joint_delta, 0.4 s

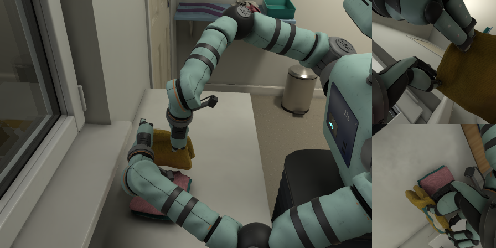R joints 119 27 -102 80 133 -96 9, 503 -41 998, 15 -78 -61, 6 62 -78, 5, tips 14 31 104, 18 48 105, 4 48 105. L joints 55 14 -16 67 125 -63 -67, 603 -50 999, 29 -78 -55, 6 59 -81, 3, tips 14 -33 103, 18 -49 105, 4 -48 105. Torso joints 231. Base. Camera 429 658 1542, 6 -81 -58, -100 -8 1

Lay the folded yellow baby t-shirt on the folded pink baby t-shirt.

R491477499479495500497495t501515495i499491497m500496498 L489499510491514486484497t501489495i500510496m499503499 B500500500
